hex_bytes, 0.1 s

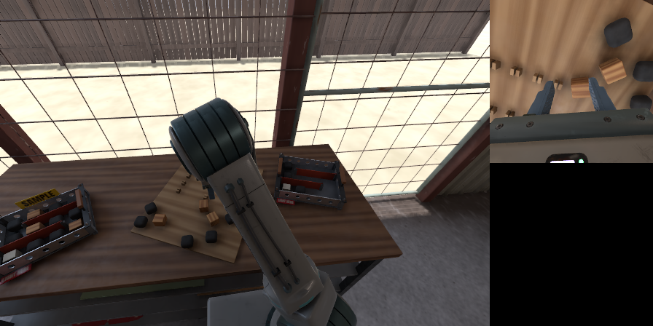R -129 606 504, 1 100 1, 15 0 -99, 52. Base. Camera 1565, 0 68 74, 100 0 0

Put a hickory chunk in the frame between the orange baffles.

76E8308447EA7E37D886E800800800
